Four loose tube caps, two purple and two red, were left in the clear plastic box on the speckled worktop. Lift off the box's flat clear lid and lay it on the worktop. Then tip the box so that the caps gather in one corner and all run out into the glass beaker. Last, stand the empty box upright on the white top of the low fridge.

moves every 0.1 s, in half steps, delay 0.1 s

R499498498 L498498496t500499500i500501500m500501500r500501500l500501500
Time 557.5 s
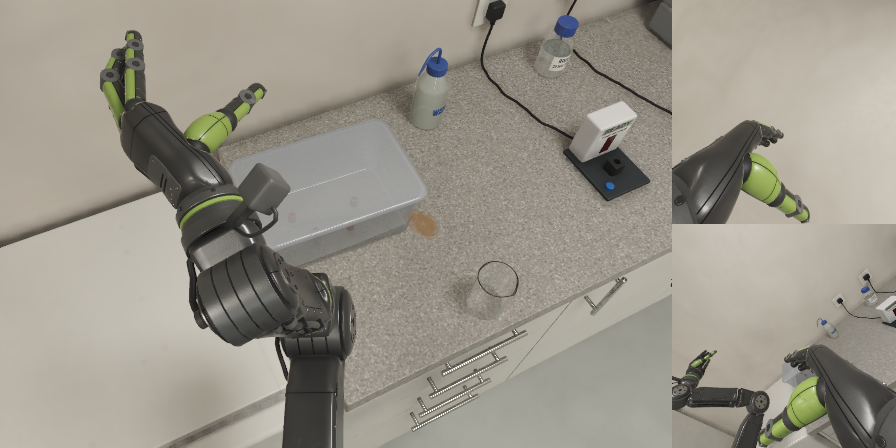C556 R596629315401514498498503600096t515488623i521606624m504606625r487607622l472604602e665692266 L469593360515504599594531485096t515512623i521394624m504394625r487393622l472396602e500670332

L506508499497500503500t500489501i500512501m500512500r500512500l500509505
L514524502495500509500i500513501l500508504
L526546508490500516500t500485501i500514501m500512500r500512500
L537568514484500523500t500487500i500511500m500512500r500512500l501510504
L545582517479502527500t500494501i500502500m500502500r500507500l500505502
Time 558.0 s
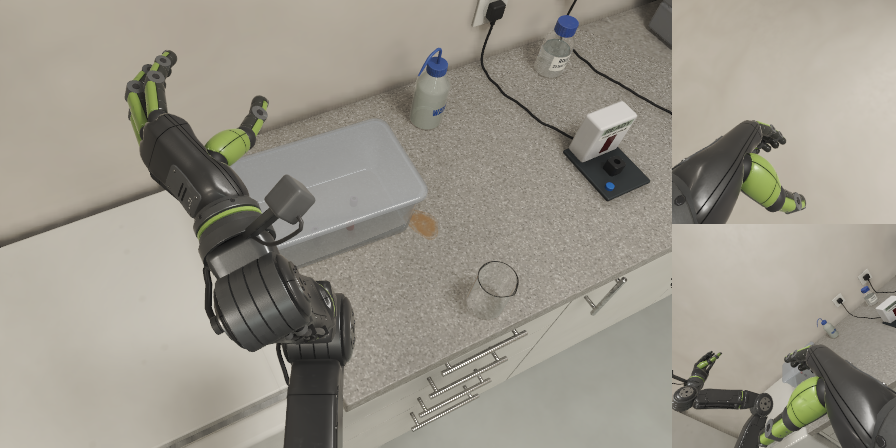C556 R596629315401514498498503600096t515488623i521606624m504606625r487607622l472604602e665692266 L473601362514511598591538483075t515498624i521409626m504407625r488406622l472406607e500675332

L548586518478502530500t500483500i500508500m500505500r500507500l500506501
L549586517478500530500t500496500i500501500m500501500e492580488
L548586518480500529500t501484499i500509500m500506500e488578483
L548586518480502529500t500505500i500500499m500504500
L550588519478502530500t500506500i500499500
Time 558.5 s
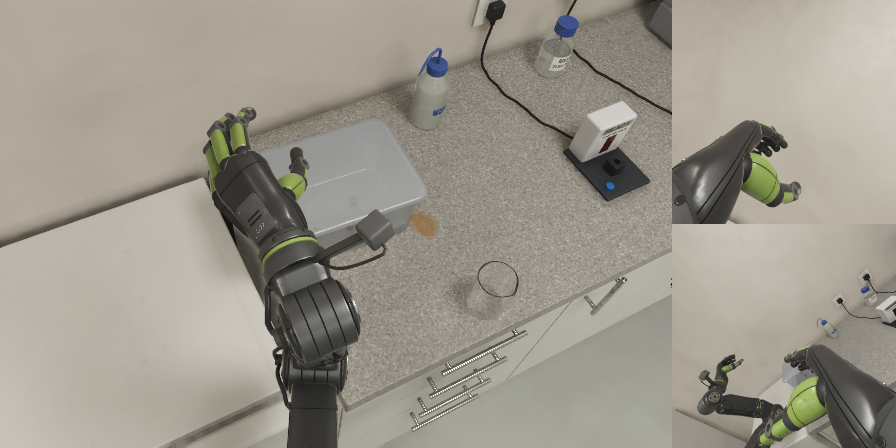C556 R596629315401514498498503600096t515488623i521606624m504606625r487607622l472604602e665692266 L487626367508533594578557473051t516483625i521418626m504414625r488415622l473414609e499697329

L550588519478500530500
L548588520478500530500
L550586519478502530500e487556471
R498498496 L549586517477502528500
L548588518478500530500
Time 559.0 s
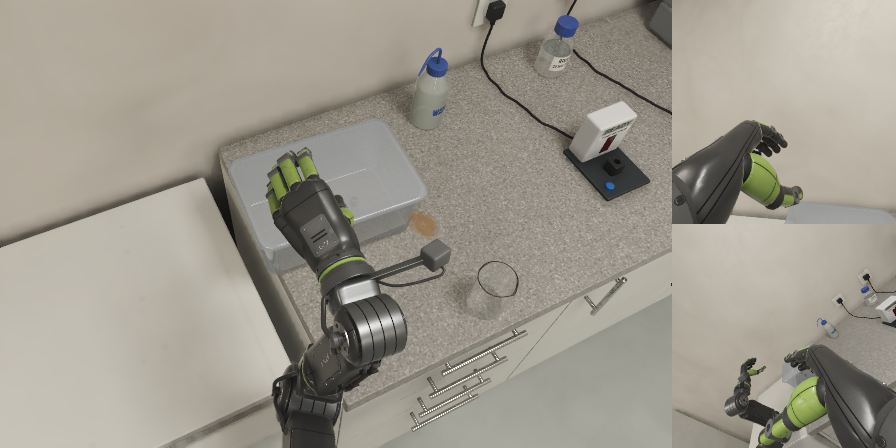C556 R596629315401514498498503600096t515488623i521606624m504606625r487607622l472604602e665692266 L500652373496553585559570459060t515491625i521415626m504416625r488415622l473413609e497715322

L550588519478500530500
L549590522480502529500
L547590522479502527500e490534474
L540590526481500526500e489528476
L534592531482500523500e491528475
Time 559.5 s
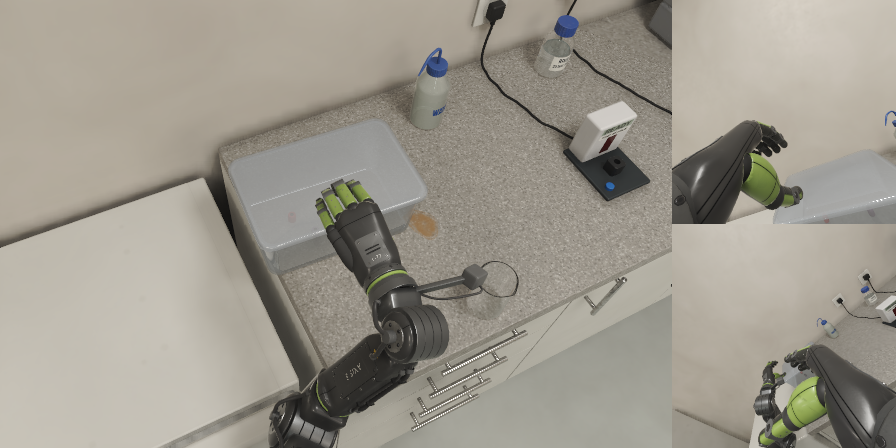C556 R596629315401514498498503600096t515488623i521606624m504606625r487607622l472604602e665692266 L513678379480566573539574445060t515491625i521415626m504416625r488415622l473413609e495727314

L524592538485502520500e488526474
L510588542490502516500e484524474
L498572538494500507500e482518480
L491552533
L490530522500500500500
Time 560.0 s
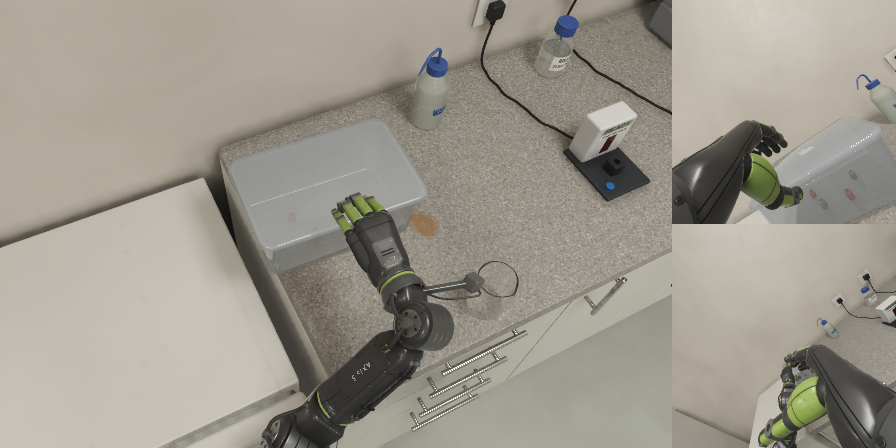C556 R596629315401514498498503600096t515488623i521606624m504606625r487607622l472604602e665692266 L517701390470569565529572437060t515491625i521415626m504416625r488415622l473413609e492734307

hold
hold
hold
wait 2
L498496496
L498494496
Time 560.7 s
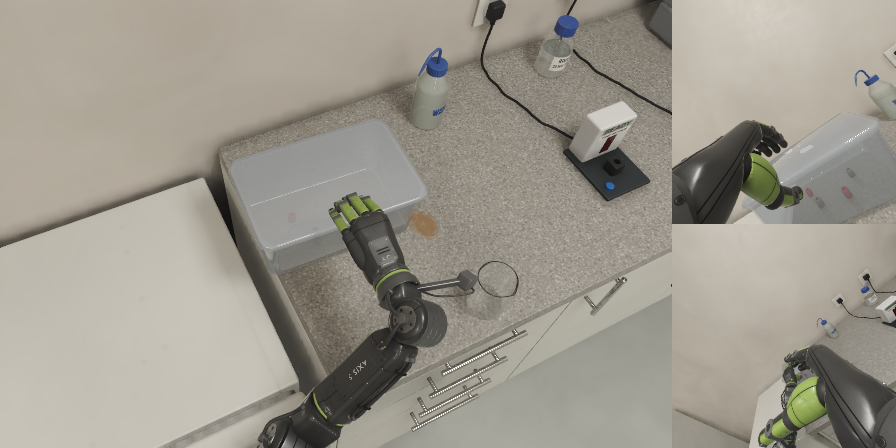C556 R596629315401514498498503600096t515488623i521606624m504606625r487607622l472604602e665692266 L516704392470569566529572437060t515491625i521415626m504416625r488415622l473413609e490735306

hold
hold
L499500498m500501500r500501500l500501500
L499514507503500503500t500496500i500504500m500505500r500505500l500506500
L497528517506500504500
L493532527509500505500i500504500m500505500r500505500l500505500
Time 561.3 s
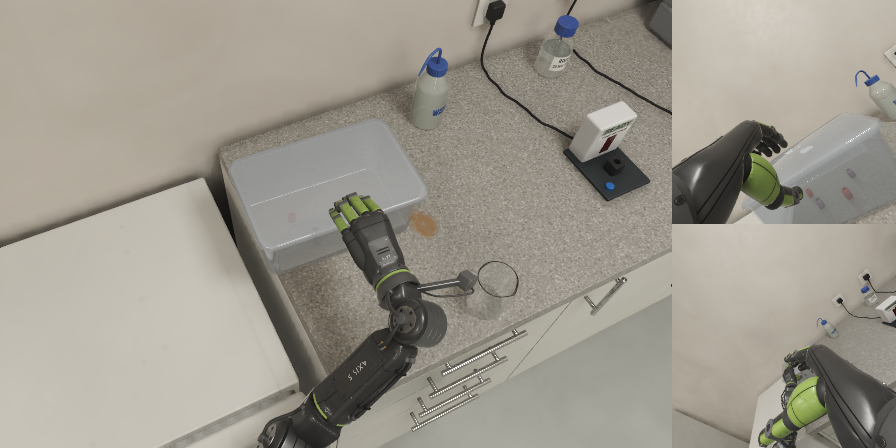C556 R596629315401514498498503600096t515488623i521606624m504606625r487607622l472604602e665692266 L516705392470569566528573438059t515490625i521416626m504417625r488416622l473415609e490735305

L489528534510502502500t500496500i500505500m500505500r500505500l500505500
L487520534507502501500t500496500i500505500m500505500r500505500l500506500
L485512531505500502500t500496500i500505500m500505500r500505500
L488504523t500496500i500506500m500505500r500505500l500505500
L491500515t500495500i500506500m500505500r500505500l500505500
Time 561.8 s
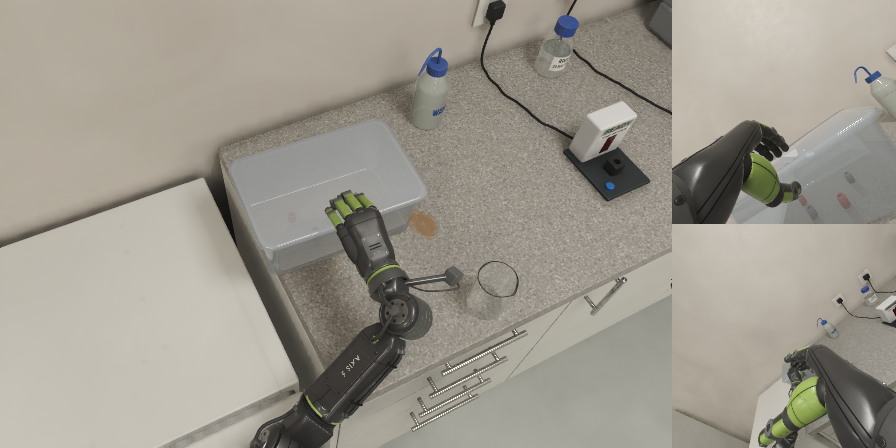C556 R596629315401514498498503600096t515488623i521606624m504606625r487607622l472604602e665692266 L513712401468563571526577442045t515484625i521424626m504425625r488424622l473425609e487736304

L496488506t500495500i500506500m500505500r500505500l500505500
L496476502t500500499i500506500m500505500r500505500l500505500
L496466502i500506500m500505500r500505500l500505500
L497460503497500499500i500506500m500505500r500505500l500505500
L496462506i500506500m500505500r500505500l500505500
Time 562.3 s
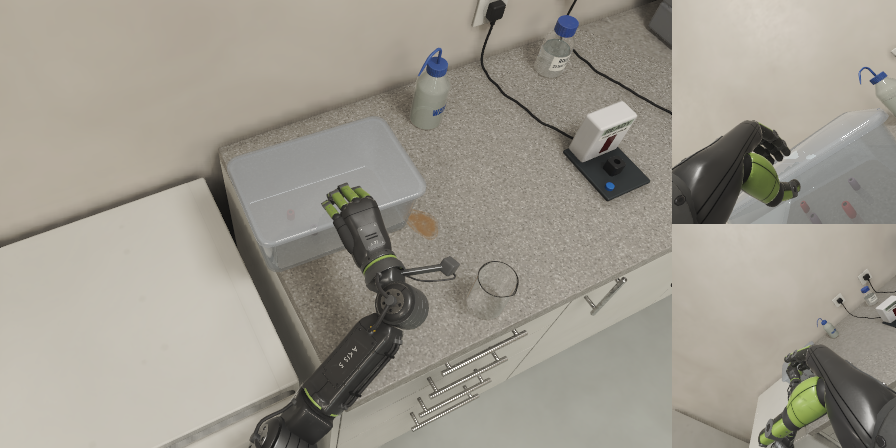C556 R596629315401514498498503600096t515488623i521606624m504606625r487607622l472604602e665692266 L511708404468563571526578443035t515483624i521433626m504433625r488432622l472432609e487734306

L495464509500500500500i500507500m500505500r500505500l500505500e500480520
L496472506508500503500i500507500m500505500r500505500l500505500
L496472502516500506500i500507500m500506500r500505500l500505500
L497474499522500510500i500507500m500506500r500505500l500505500
L496470502527500512500i500507500m500506500r500505500l500505500
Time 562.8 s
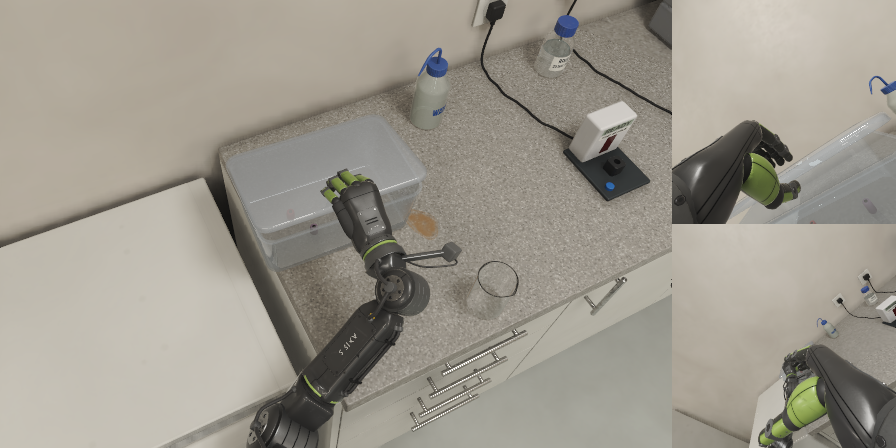C556 R596629315401514498498503600096t515488623i521606624m504606625r487607622l472604602e665692266 L511699406467559574524581446027t515483624i521443626m504441626r488440622l472440609e487730310

L495466504528500514500m500506499r500505500l500505500
L496460506530500513500t500496500i500503499m500501499r500509500l500507500
L494456511530500513500t500487499i499505498m500501499r500508500
L492454517530500513500t501475495i499510495m500503498
L490448522526500510500t503466489i499515492m500507496
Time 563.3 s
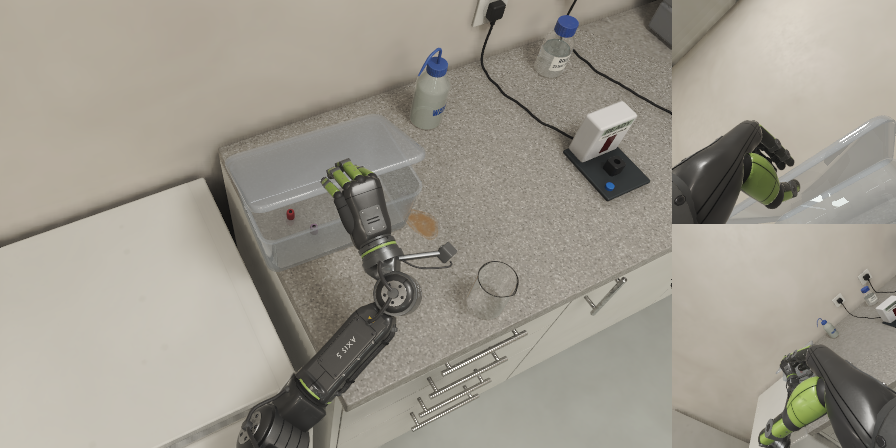C556 R596629315401514498498503600096t515488623i521606624m504606625r487607622l472604602e665692266 L509689409461534586514594469016t515480624i521450625m504447625r487450622l472449609e484730310

L486440528522500510500t503471489i499515492r501506497
L483436534516500506500t503472490i498520491m501508497r502508496l500501500
L482442537511502504500t503475491i499521490m501509497r502509495
L488464521i498522489m501510497
L495486504t502474491i497523488r501507496
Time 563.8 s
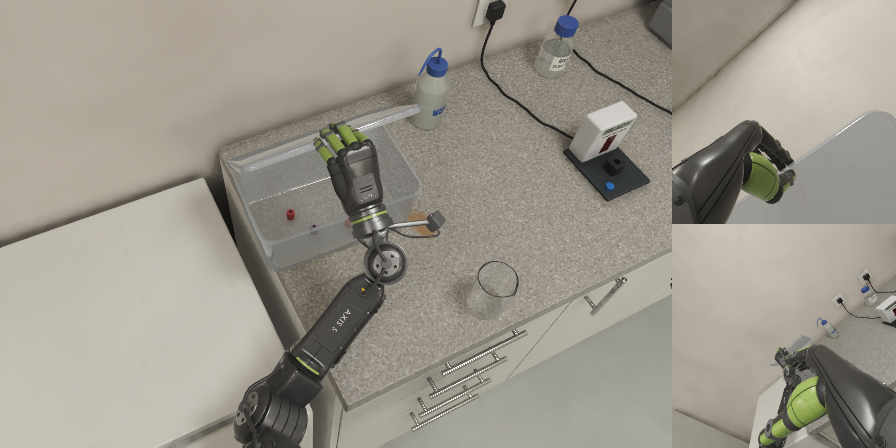C556 R596629315401514498498503600096t515488623i521606624m504606625r487607622l472604602e665692266 L505673418460514590506599487002t516468622i521452625m505451623r488452622l472450609e483722316

Lt502473490m500507497r501505497
hold
hold
hold
L491490515506500504500
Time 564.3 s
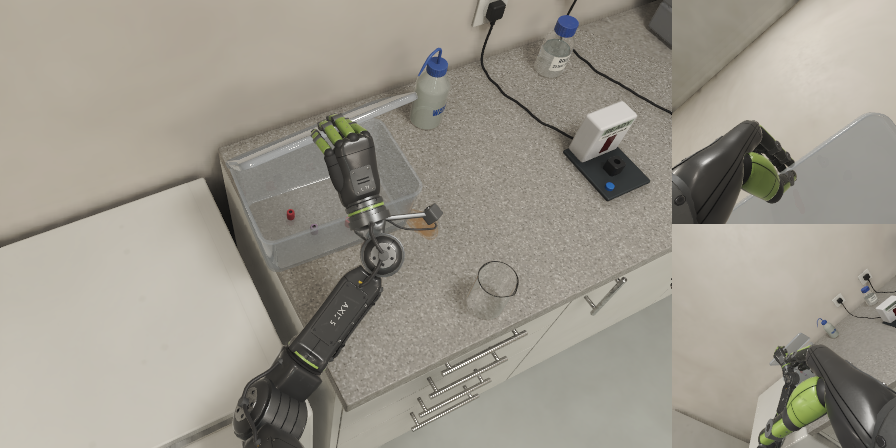C556 R596629315401514498498503600096t515488623i521606624m504606625r487607622l472604602e665692266 L505672419460514590506599487001t516469623i521452625m504453624r488453621l472451609e483721316

L484480532513498505500
L478462547517498508500m501507496r501504498
L478444549518502510500
L488422521513502505500
L503412481e495468513
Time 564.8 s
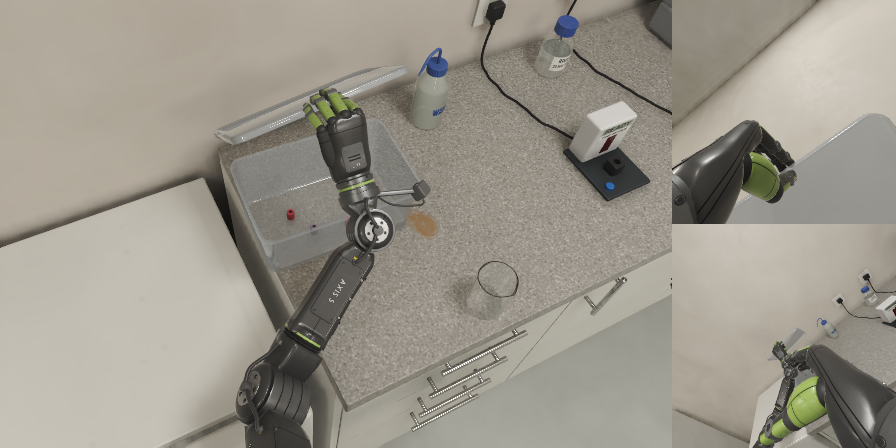C556 R596629315401514498498503600096t515488623i521606624m504606625r487607622l472604602e665692266 L501664429459502591501600498001t516469623i521452625m505453624r488453621l472451609e484713321

L521438435500504500500e484504494
L530476407500506500500e479536477
L534498397500506500500e480546470
L534502397502506499500e482542471
L535504398502506499500e488538473
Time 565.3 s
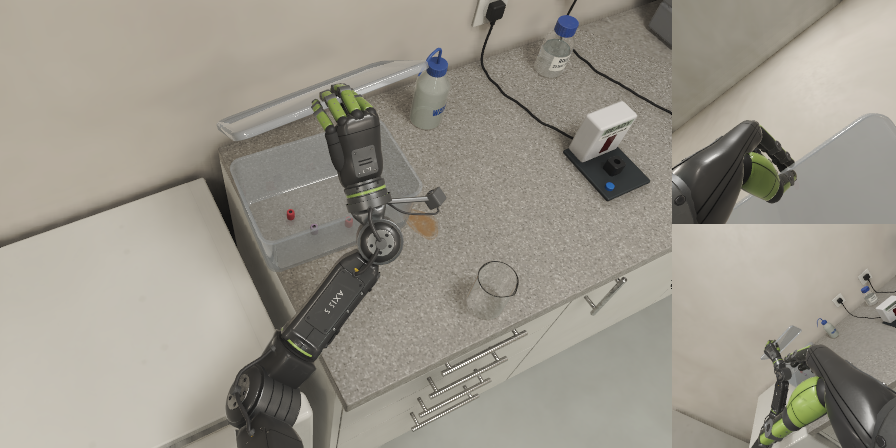C556 R596629314401514498498503600096t515488623i521606624m504606625r487607622l472604602e665692266 L506652413463500593500600500001t516469623i521452625m506453624r488453621l472451609e480716319

L536504396500506500500e492534473
L536504396500506500500t501473490m499508495r500503498e496530476
L536504396500506500500e502528479
L536504396500506500500e509528481
L535502398502504499500e517526484
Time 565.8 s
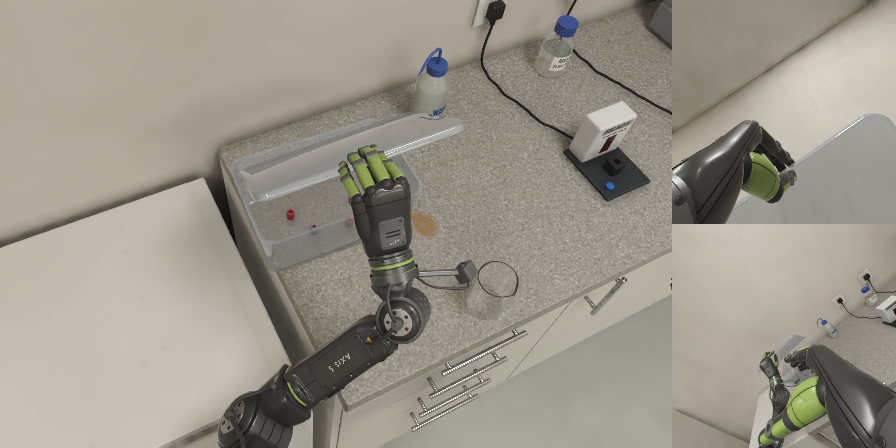C556 R596629315401514498498503600096t515488623i521606624m504606625r487607622l472604602e665692266 L517654385469500595500600500001t516469623i521452625m503453624r488453621l472451609e478725312

L535504398502504499500
L531504405500506500500
L526502422
L518500443500502500500
L510500469
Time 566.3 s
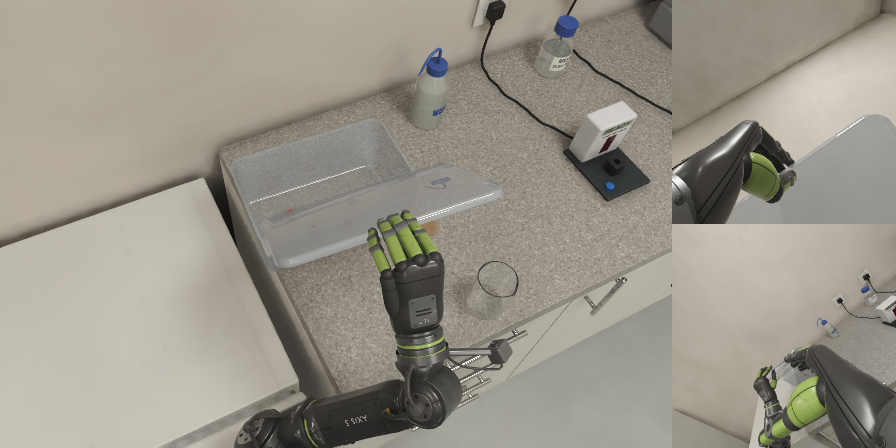C556 R596629314401514498498503600096t515488623i521606624m504606625r487607622l472604602e665692266 L527655360474500596500600500001t516469623i521452625m503454624r488453621l472451609e484732308

hold
hold
Lt501473490i497523487m502508494r500502499
L499500498
L498518501e484504490
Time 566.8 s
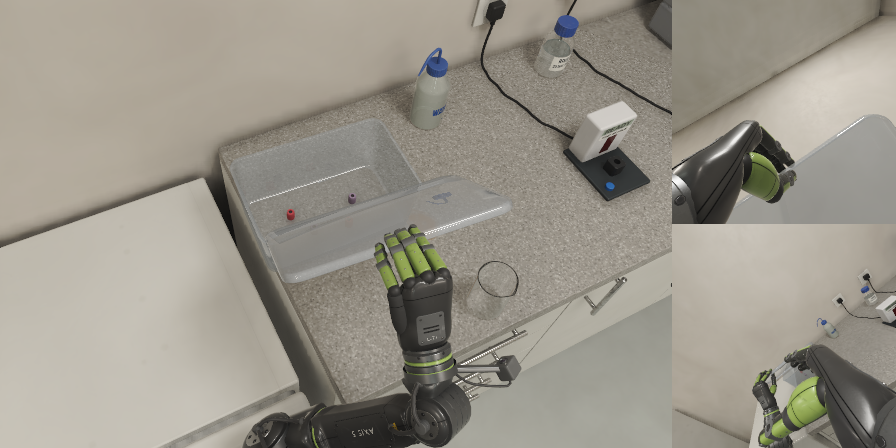C556 R596629315401514498498503600096t515488623i521606624m504606625r487607622l472604602e665692266 L528655356474500597500600500001t516469623i521452625m504454624r488453621l472451609e486733307

L497540503503498501500e475514478
L497568508503496501500e470526463
L497590512500494500500e468530453
L499600512e468526449
L499604507502496499500e469522450
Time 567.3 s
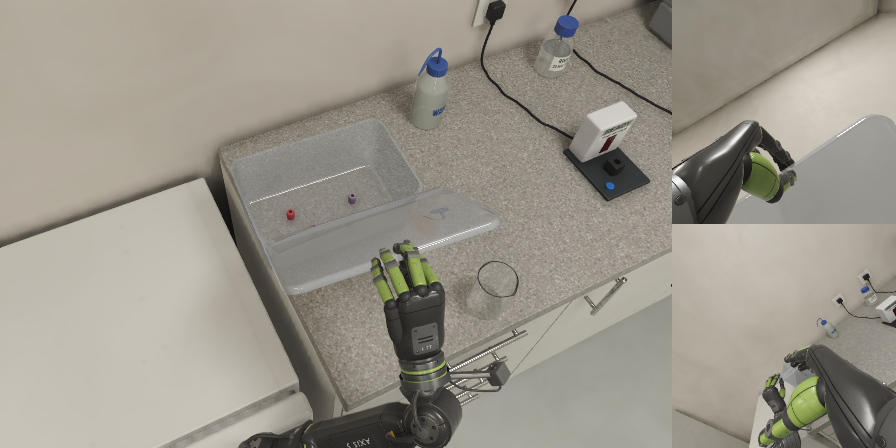C556 R596629315401514498498503600096t515488623i521606624m504606625r487607622l472604602e665692266 L528670359471500596500600500001t516469623i521453625m507453623r487453621l472451609e480738299

L499604503e473520455
L499602498t501474490m498509494r501504499e479518459
L505588487497500499500e490518463
L509568476493500499500e500518467
L507538477485500496500e509516476
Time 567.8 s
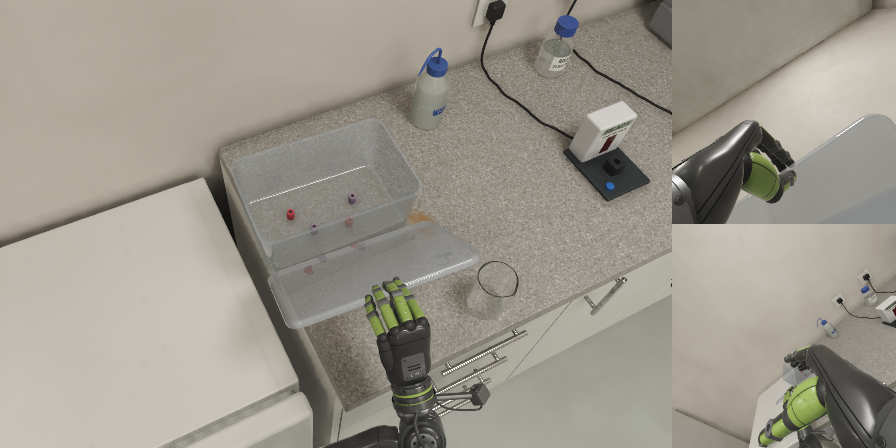C556 R596629315401514498498503600096t515488623i521606624m504606625r487607622l472604602e665692266 L528698359470500595500600500001t516469623i521453625m504453623r487453622l472451609e473743287

L502516486480500494500
L500506491480500494500
L501506493482500495500
L500502496489500496500
hold
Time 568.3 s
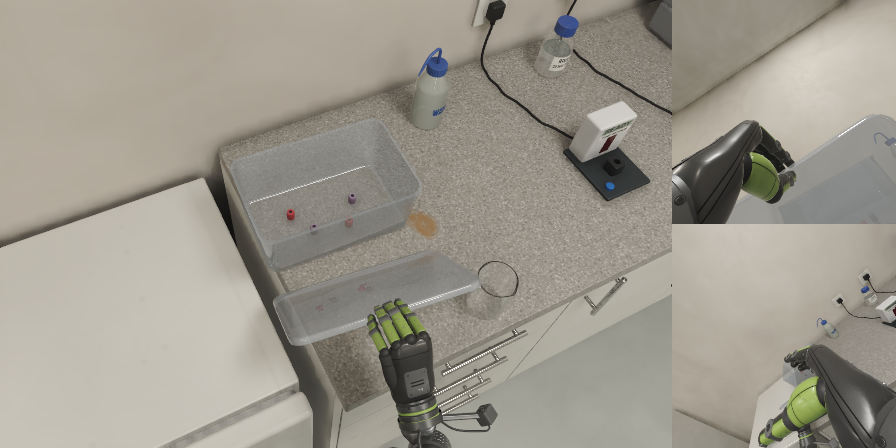C556 R596629314401514498498503600096t515488623i521606624m504606625r487607622l472604602e665692266 L529705355470517594505599484001t515470623i521454624m503453623r487453622l472451609e476747282

L499498498
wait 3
L497498499t501473490i497521488r501505497
L496498500
hold
hold
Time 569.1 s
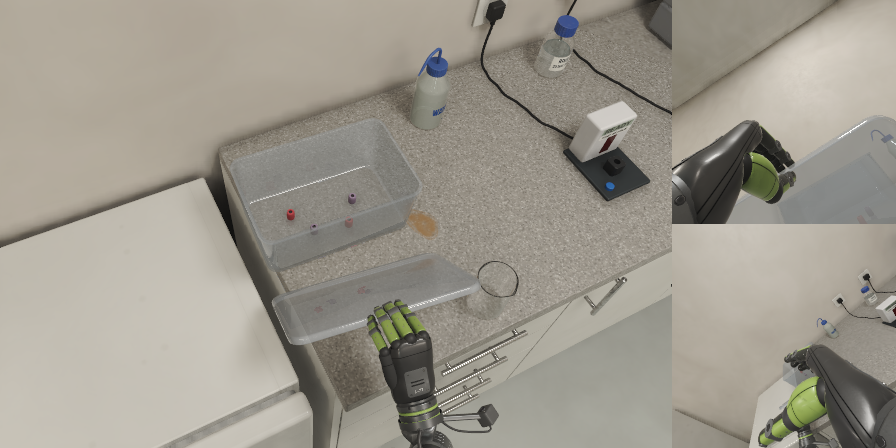C556 R596629315401514498498503600096t515488623i521606624m504606625r487607622l472604602e665692266 L529705355471518594505598482001t515470623i521454624m503454623r487453622l472451609e476747282

hold
L499504494489500496500t501486496i498511495m502505497r501502499
L500510491479500492500t500499500i500501500m500501500r500501500
L502514486474500492500t500502500i499497500m499498500r500498500l500498500
L505522482475500494500t499502499i498496500m498495500r500496500l499495500
L505538482477500493500t500507499i500485500m497482500r499485500l499486501
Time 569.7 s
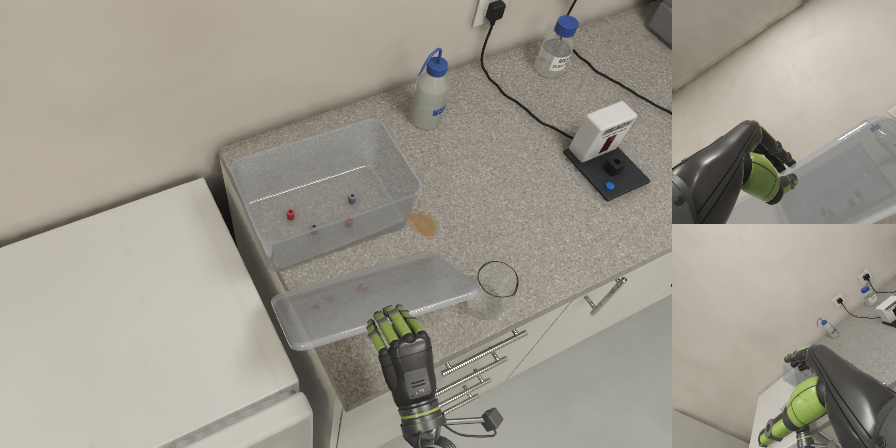C556 R596629314401514498498503600096t515488623i521606624m504606625r487607622l472604602e665692266 L530708354472531591510595470006t515474624i522454624m503453623r487453622l472450609e480749280

L504552485477498493500t500516500i501467499m498474502r499475501l500476500e512510477
L502562490474498492500t500517501i499472500m501479503r499479501e507508477
L499564498472500491500t500514501i499483500m502488502r501490500e505508478
L497562503469500490500t500507500m503496500r501494499l501494500e505508482
L496556506469500490500m502498500r501496499
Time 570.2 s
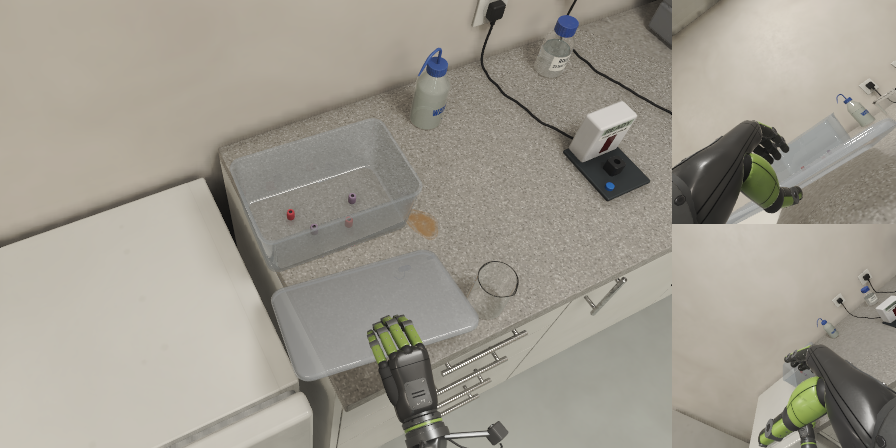C556 R596629314401514498498503600096t515488623i521606624m504606625r487607622l472604602e665692266 L531724350474554580516584449051t515493624i521425625m502427625r486428622l472426609e483751274

L495542509470500492500t500499500
L494528511470500492500t500497500
L494516511469500490500t500495500
L493508510469500490500t500496501
L496504506472500491500t500497501
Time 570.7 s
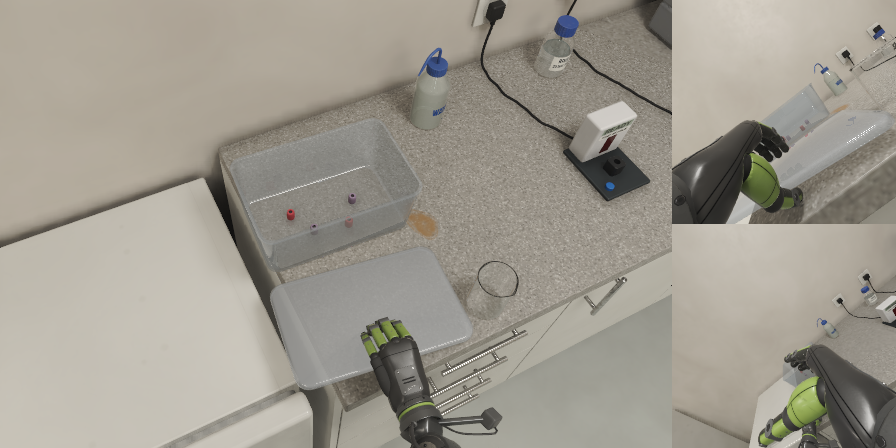C556 R596629314401514498498503600096t515488623i521606624m504606625r487607622l472604602e665692266 L530736352481577561523564427051t515491624i521425625m504425625r487425621l472423610e487752273

L499502498474500492500e524498520
L505498482480500494500t500499500
L508488470487500495500
L505464473494500496500
L500442489t500497500
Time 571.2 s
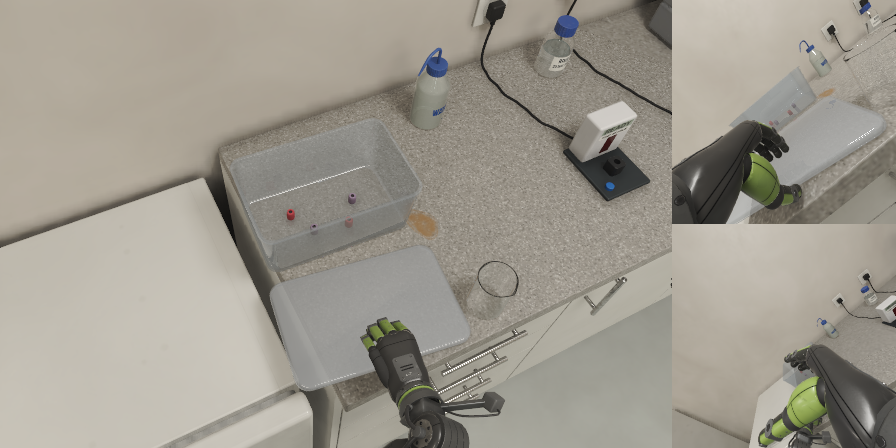C556 R596629315401514498498503600096t515488623i521606624m504606625r487607622l472604602e665692266 L532736349487589543527545415048t515488624i521425625m504425625r487424621l472423610e494752276

L489426518500502491500t500495500
L478422543502504484500t500494500e520474563
L470424560504506479500e509468564
L466432570503506477500
L465436573504506476500e488464560
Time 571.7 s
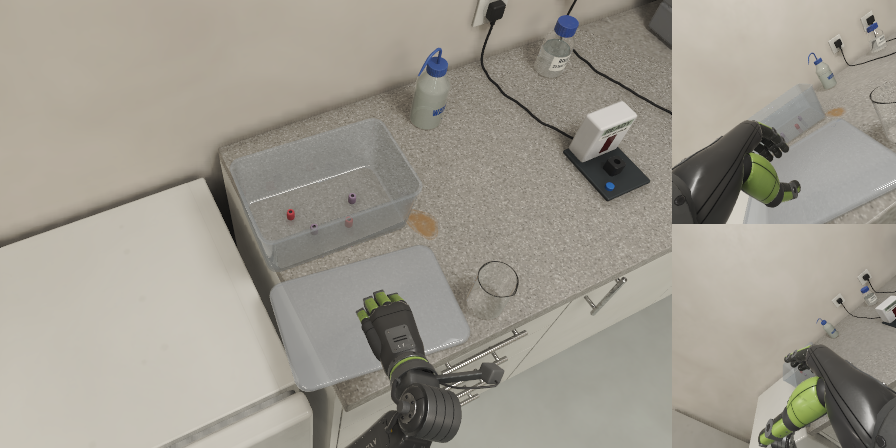C556 R597629315401514498498503600096t515488623i521606624m504606625r487607622l472604602e665692266 L529718356498590543530542414042t515482624i521425625m504425625r487424621l472423610e501747290

L463438574504508476500e471460562
L460442577504508476500e477462552
L462448581505506473500e492466541
L462458585505506473500
L461470588505506473500
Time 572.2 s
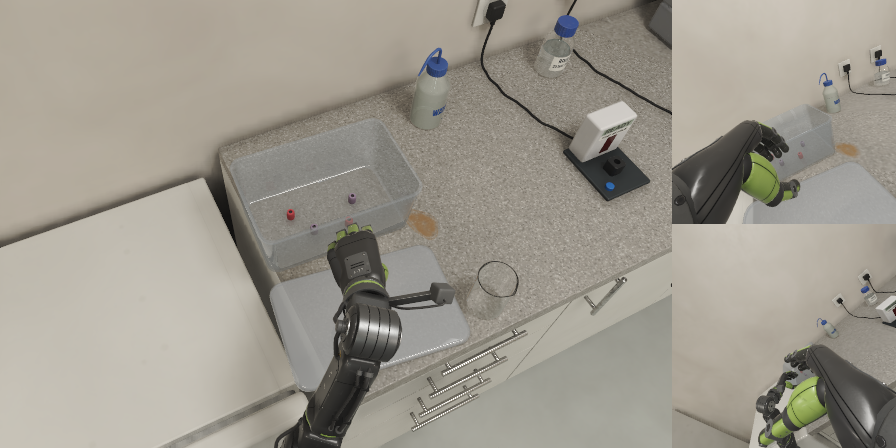C556 R596629315401514498498503600096t515488623i521606624m504606625r487607622l472604602e665692266 L520702378522586545533537413041t515482624i521425625m504425625r487424621l472423610e497736305

L462490590505504478500
L464508585504504485500
L473518567
L482518548
L491512524
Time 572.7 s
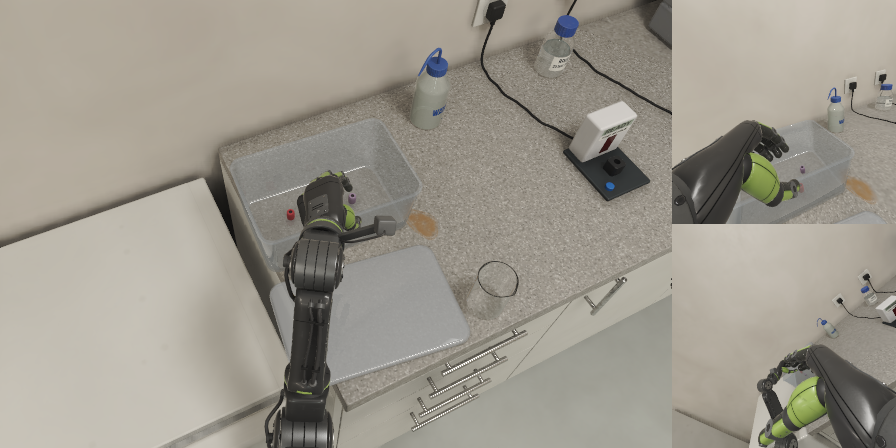C556 R596629315401514498498503600096t515488623i521606624m504606625r487607622l472604602e665692266 L511700401539580546535534413041t515482624i521425625m504425625r487424621l472423610e495730311

hold
hold
hold
hold
hold
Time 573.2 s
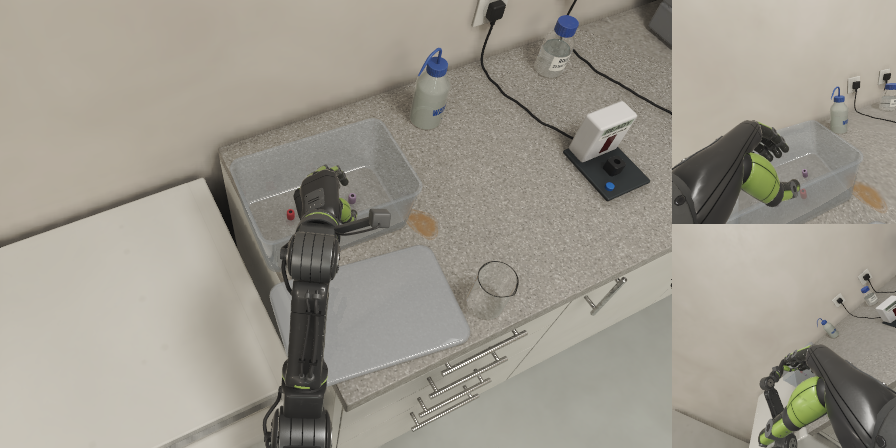C556 R596629315401514498498503600096t515488623i521606624m504606625r487607622l472604602e665692266 L510701404538580547535534413041t515482624i521425625m504425625r487424621l472423610e495730311

L501498497
L503498497
hold
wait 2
L502508495t500495500i500504500m500505500r500505500l500503500
L505518491500502500500
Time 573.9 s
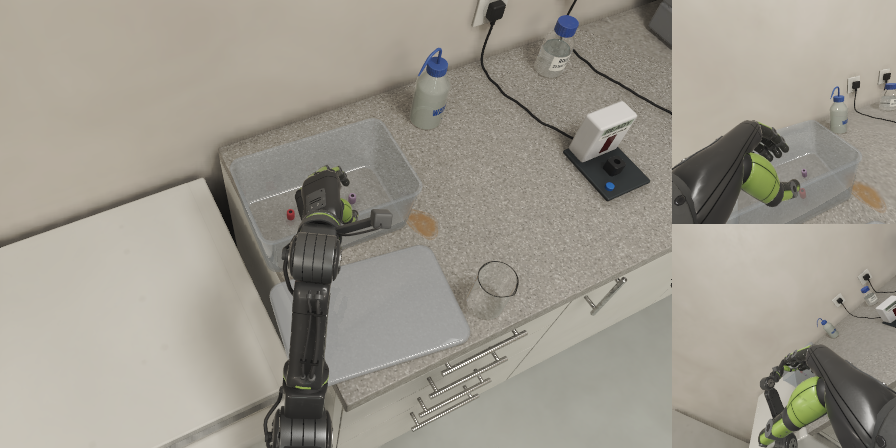C556 R596629315401514498498503600096t515488623i521606624m504606625r487607622l472604602e665692266 L510701404538580547535534413041t515482624i521425625m504425625r487424621l472423610e495730311

L505534491t500495500i500504500m500505500r500505500l500503500
L504548494500502500500t500496500i500504500m500505500r500505500l500504500
L500554496t500496500i500504500m500505500r500505500
L499550498t500496500i500504500m500505500r500505500l500504500
L499536498t500495500i500504501m500506500r500505500l500505500
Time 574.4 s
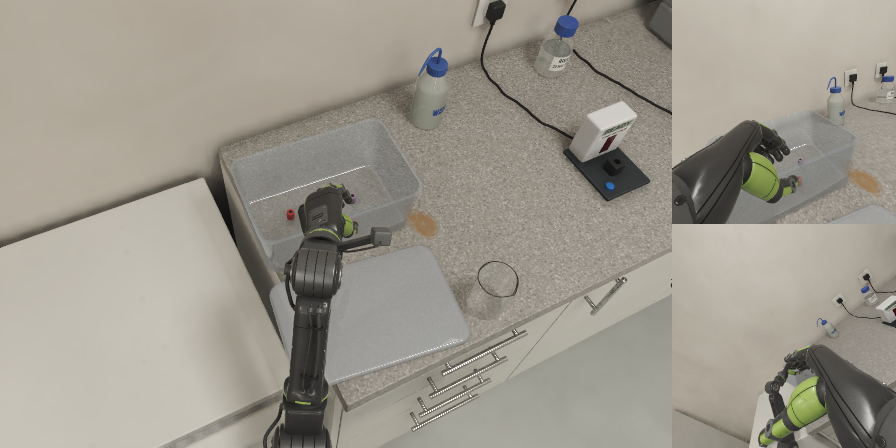C556 R596629315401514498498503600096t515488623i521606624m504606625r487607622l472604602e665692266 L511712402539580546534534412028t515475625i521431625m504433626r487432621l472428610e494736305

L499522498t500495500i500504501m500505500r500505500l500505500
L499508498t500495500i500505500m500506500r500505500l500506500
Lt500495500i500507500m500506500r500505500l500506500
Lt500495500i500507500m500506500r500505500l500506500
Lt500495500i500506500m500506500r500505500l500507500
